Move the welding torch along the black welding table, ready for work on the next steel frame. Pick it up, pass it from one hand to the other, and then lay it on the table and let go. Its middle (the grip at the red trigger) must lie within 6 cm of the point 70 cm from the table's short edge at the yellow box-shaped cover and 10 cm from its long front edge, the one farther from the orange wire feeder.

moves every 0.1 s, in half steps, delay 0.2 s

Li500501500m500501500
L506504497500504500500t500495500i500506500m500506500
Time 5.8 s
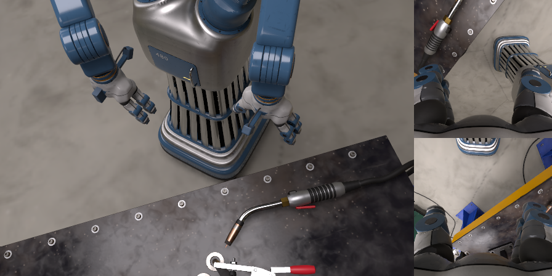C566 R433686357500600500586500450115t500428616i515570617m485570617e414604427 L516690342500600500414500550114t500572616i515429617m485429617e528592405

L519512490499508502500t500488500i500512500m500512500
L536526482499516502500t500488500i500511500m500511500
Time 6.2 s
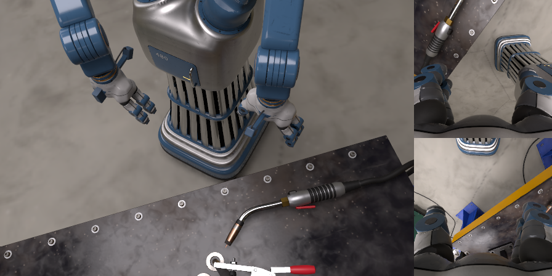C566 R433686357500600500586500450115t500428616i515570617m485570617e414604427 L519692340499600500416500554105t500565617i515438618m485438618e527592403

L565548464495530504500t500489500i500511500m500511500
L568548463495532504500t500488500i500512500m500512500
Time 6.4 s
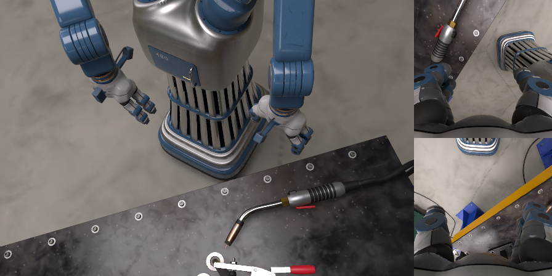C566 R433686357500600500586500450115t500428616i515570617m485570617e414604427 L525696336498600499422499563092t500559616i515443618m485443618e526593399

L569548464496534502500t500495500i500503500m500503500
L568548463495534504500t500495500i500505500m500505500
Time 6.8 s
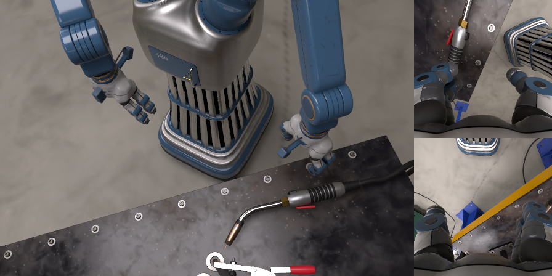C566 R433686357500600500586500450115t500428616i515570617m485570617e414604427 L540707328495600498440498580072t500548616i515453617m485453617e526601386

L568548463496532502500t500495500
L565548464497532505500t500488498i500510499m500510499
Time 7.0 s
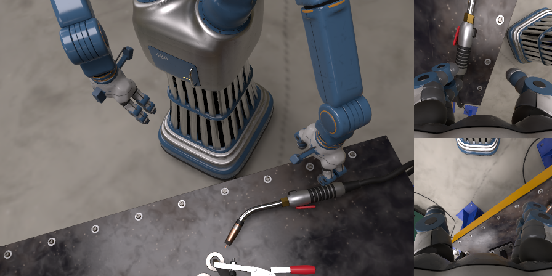C566 R433686357500600500586500450115t500428616i515570617m485570617e414604427 L548713324493600497450499587070t500547616i515455617m485455617e529606381

L563544467495530504500t500498500i500502500m500502500
L553536473496524502500
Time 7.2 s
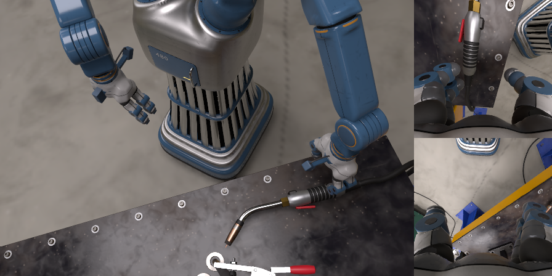C566 R433686357500600500586500450115t500428616i515570617m485570617e414604427 L555718319491600498461499592064t500544616i515457617m485457617e533613375

L537526480497518501500
L520514489497510501500
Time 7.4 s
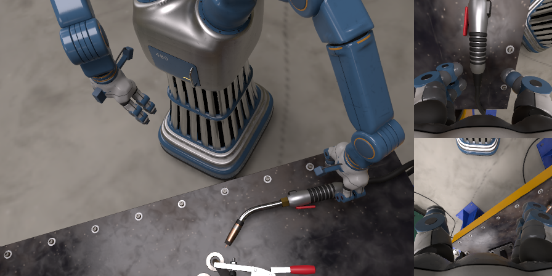C566 R433686357500600500586500450115t500428616i515570617m485570617e414604427 L562723316489599498471499596057t500540615i515460617m485460617e538620371

L506504497
L502500501500500500500t500501500
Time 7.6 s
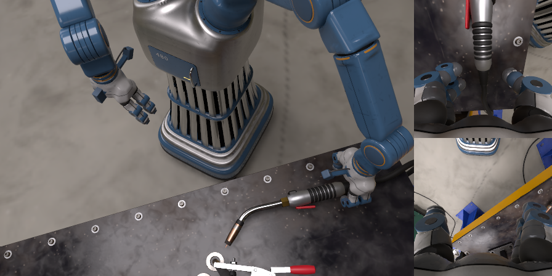C566 R433686357500600500586500450115t500428616i515570617m485570617e414604427 L566726314488599498477500597060t500542616i515459617m485459617e540625369

hold
hold
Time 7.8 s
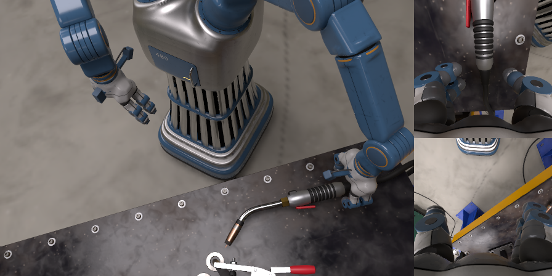C566 R433686357500600500586500450115t500428616i515570617m485570617e414604427 L566726314488599497478500598061t500543616i515459617m485459617e541626369

L499506502
L496518502500502500500
L492534502
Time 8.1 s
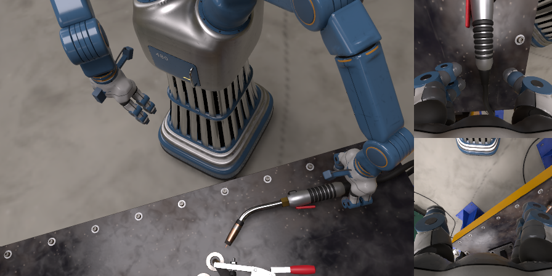C566 R433686357500600500586500450115t500428616i515570617m485570617e414604427 L566726314488599498478500598061t500543616i515459617m485459617e541626369

L490550501
L492552502
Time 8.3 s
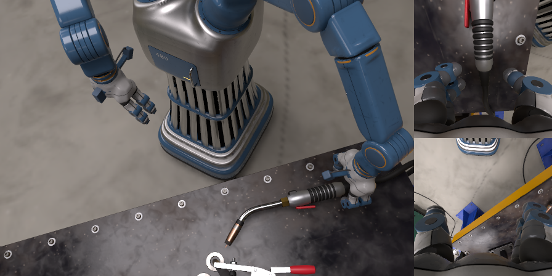C566 R433686357500600500586500450115t500428616i515570617m485570617e414604427 L566728314488599498478500598061t500543616i515459617m485459617e541627368

L495542501
L496532500
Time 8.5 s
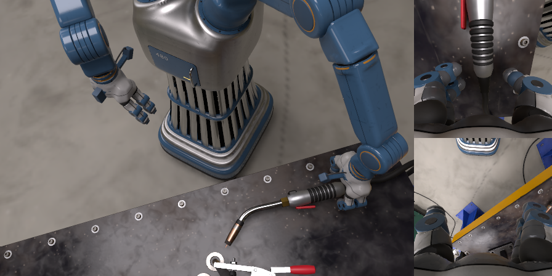C566 R433686357500600500586500450115t500428616i515570617m485570617e414604427 L565733314488599498479500598062t500543616i515459617m485459617e542630367

L496526500
L498516499
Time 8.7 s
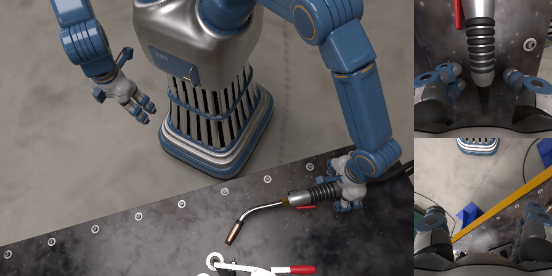C566 R433686357500600500586500450115t500428616i515570617m485570617e414604427 L564738314488599498479500598062t500543616i515459617m485459617e542633365

L500506500
hold
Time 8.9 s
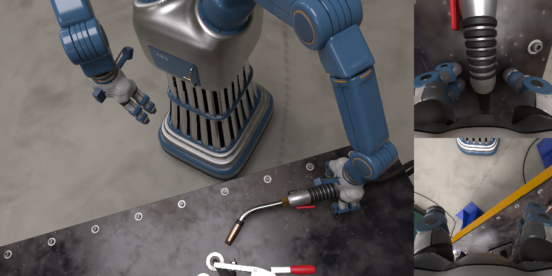C566 R433686357500600500586500450115t500428616i515570617m485570617e414604427 L563741314488599498479500598062t500543616i515459617m485459617e542635364

Lt500499500i500501500m500500501
Lt500495500i500505500m500505501
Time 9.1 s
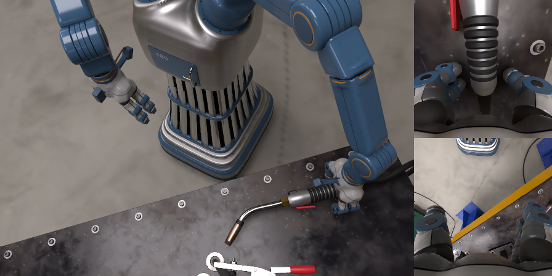C566 R433686357500600500586500450115t500428616i515570617m485570617e414604427 L563742314488599497479500598061t500543616i515459617m485459617e542635364

hold
Lt500495500i500505500m500505500
Lt500495500i500505500m500505500
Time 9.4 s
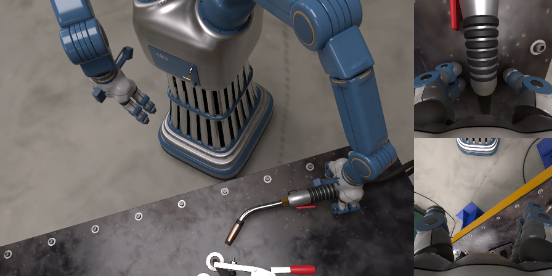C566 R433686357500600500586500450115t500428616i515570617m485570617e414604427 L564742314489599497479501598060t500542616i515460617m485460617e542635364

Lt500495500i500505500m500505500
Lt500495500i500505500m500505500
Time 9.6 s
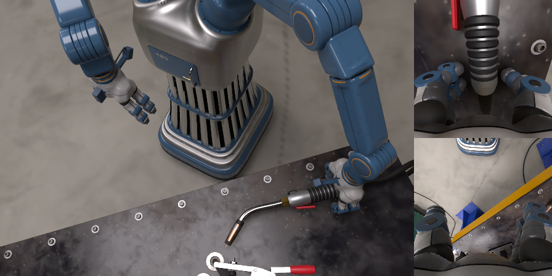C566 R433686357500600500586500450115t500428616i515570617m485570617e414604427 L564741313489599497479501598054t500539616i515463617m485461618e542635364

Lt500495500i500505500m500505500
Lt500495500i500505500m500505500
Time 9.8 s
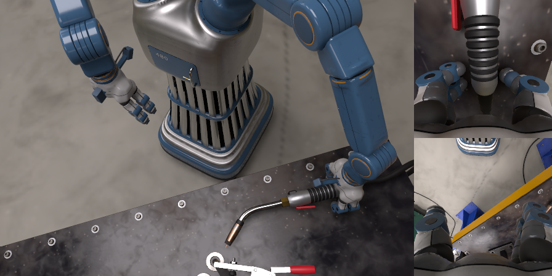C566 R433686357500600500586500450115t500428616i515570617m485570617e414604427 L564742313489599497479501598050t500536616i515465617m485462617e542635364

Lt500495500i500505500m500505500
Lt500499500i500505500m500505500
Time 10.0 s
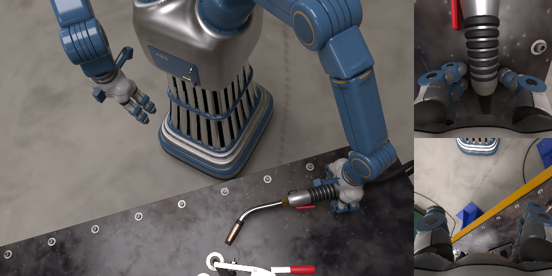C566 R433686357500600500586500450115t500428616i515570617m485570617e414604427 L564742313489599497479501598045t500534616i515468617m485463617e542635364

Li500505500m500505500
Li500505500m500505500
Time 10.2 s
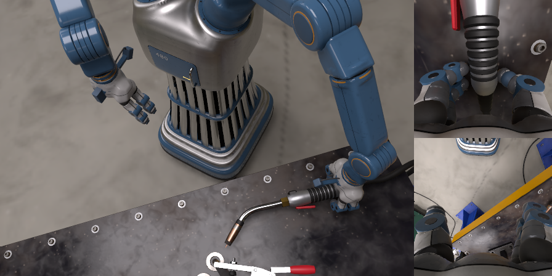C566 R433686357500600500586500450115t500428616i515570617m485570617e414604427 L564742313489599497479501598041t500532616i515470617m485465617e542635364

Li500500499m500505500
Lm500505500
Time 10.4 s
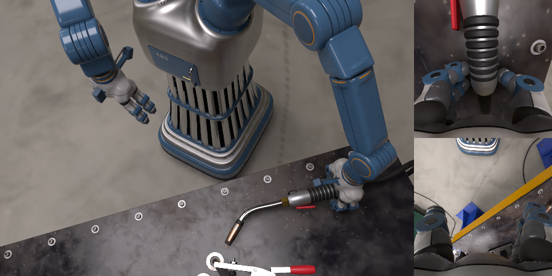C566 R433686357500600500586500450115t500428616i515570617m485570617e414604427 L564742313489599497479501598039t500532616i515473618m485467617e542635364

Li500499499m500505500
Lm500505500
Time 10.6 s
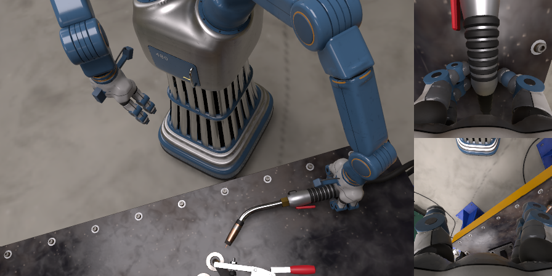C566 R433686357500600500586500450115t500428616i515570617m485570617e414604427 L564742313488599497479501598038t500532616i515473618m485469617e542635364

hold
Lm499504500
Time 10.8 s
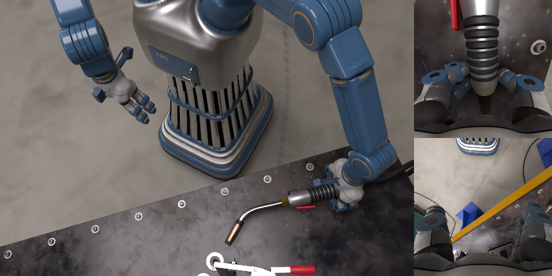C566 R433686357500600500586500450115t500428616i515570617m485570617e414604427 L564742313488599497479501598037t500532616i515472617m485471617e542635364

Lm499504500
Lm499504500
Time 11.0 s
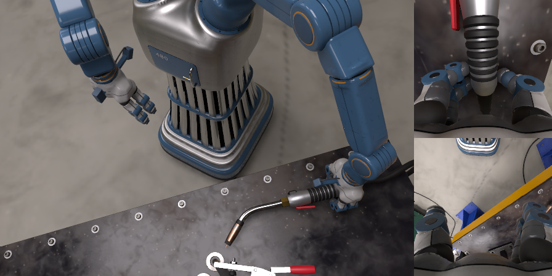C566 R433686357500600500586500450115t500428616i515570617m485570617e414604427 L564742313488599497479500598036t500532616i515472617m485473617e542635364

Lm500504500
Lt500496499i500502500m500502500
Lt500489496i500507497m500506497
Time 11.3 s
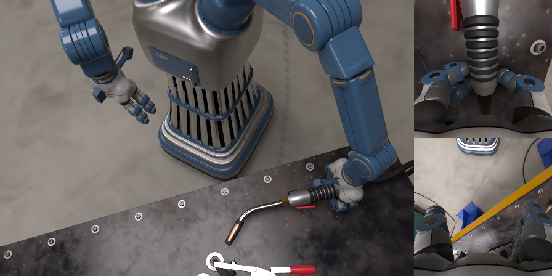C566 R433686357500600500586500450115t500428616i515570617m485570617e414604427 L564742313488599497479500598035t500532616i515472617m485476617e542635364

Lt500483492i500512495m500511494
Lt500483492i500513495m500512494
Li500513495m500512495
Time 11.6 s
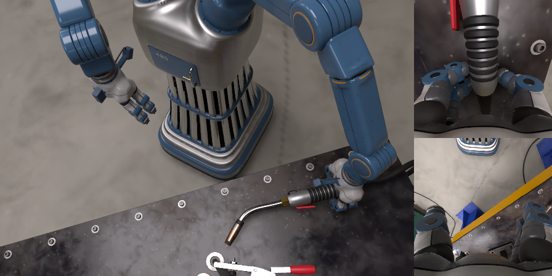C566 R433686357500600500586500450115t500428616i515570617m485570617e414604427 L563742314488599497479500598032t500530616i515473617m485476617e542635364

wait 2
R503500499499502497500t500502500i500497500m500497500 L500488504
R508504498496504495500t500509500i500491500m500491500 L499472506
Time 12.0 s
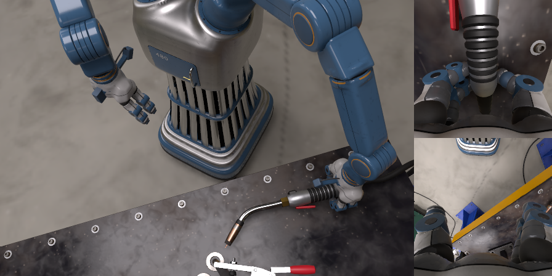C566 R433686357500600500586500450115t500428616i515570617m485570617e414604427 L563742314488599497479500598031t500529615i515474616m485477616e542635364

R512506495493506492500t500512500i500488500m500488500 L499452506t500486494i500511496m500511496
R513506494491506488500t500511499i500489499m500489499 L497432510t500484493i500513495m500512495
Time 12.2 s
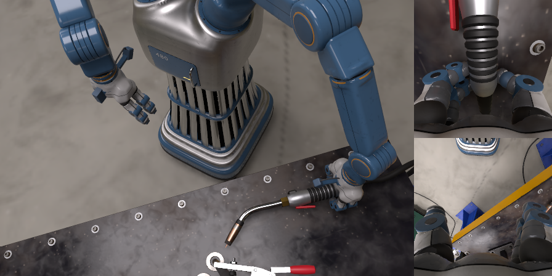C566 R433686357501600500586499449115t500429616i515570618m485570618e413604427 L563742314488599498479500598031t500529615i515474616m485477616e542634364

R517510491487508486500t500510499i500490499m500490499 L492420525500498500500
R522512490487510483500t500511500i500489500m500489500 L488410544500496500500
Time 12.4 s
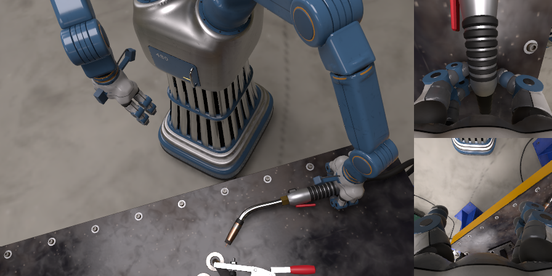C566 R435687356504600497585496447105t500435617i515563618m485563618e413604427 L563738315488599498479500598031t500529615i515473617m485477616e542631366

R522512490485510482500t500512500i500488500m500488500 L483428569502492501500t500485493i501514494
R521512491485512482500t500512500i500488500m500488500 L477452584503490502500
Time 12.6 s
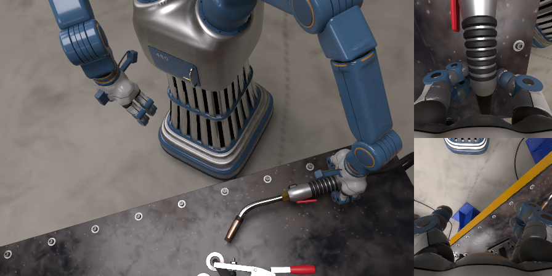C566 R437688355509599493583489445093t500441616i515556617m485556617e412604427 L562730317488599498478500598031t500529615i514473617m484477617e540625369

R519512490487512483500t500502500i500498500m500498500 L474470592505488503500
R520512489487510483500t500508499i500493499m500493499 L472476592506488501500m500513493
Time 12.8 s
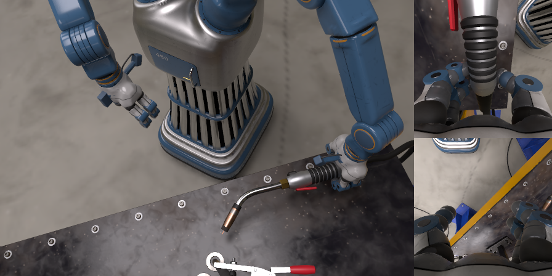C566 R439690353515598487580480443080t500448616i515551618m485551618e410604428 L561722324488599497475500597031t500529615i515473617m485476617e539616376

R523512488485510482500t500503500i500496500m500496500 L457478586506488501500
R522512490485512482500t500506500 L442478572505490503500
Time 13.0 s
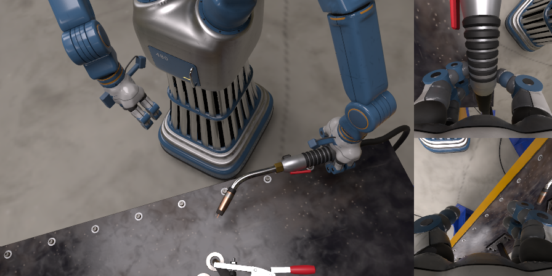C566 R441691352521596482575472440070t500453616i515545617m485545617e409604428 L558719334487599498471498596031t500529615i516473617m485476617e539609382

R520512489485510482500t500512498i500490499m500490499 L423482545509492505500
R520514489485510482500t500501500i500499500m500499500 L411484518511494504500
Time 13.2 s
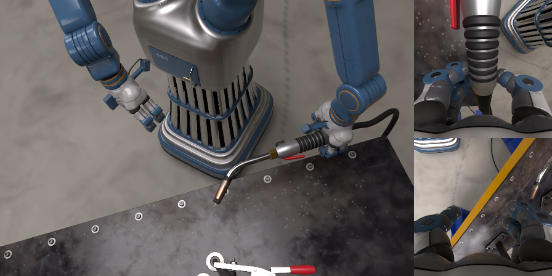C566 R444693351526593475571464439065t500455616i515543617m485543617e408604428 L554718344487599500466496594031t500529615i516474617m485476617e537604388

R520516489487512483500t500498500i500501500m500501500 L406486491510496503500i498512495
R522514490487510483500 L405488477509498505500
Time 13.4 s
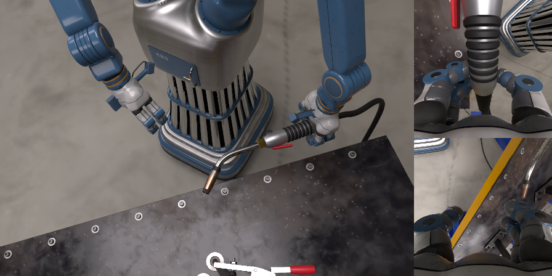C566 R447694349531590469565456439060t500459616i515541617m485541617e406605428 L545716349485599501464493593031t500529615i516474617m486476617e536601392

R522512490487510483500 L407490473509500508500
R521512487487510483500 L407490473508500507500
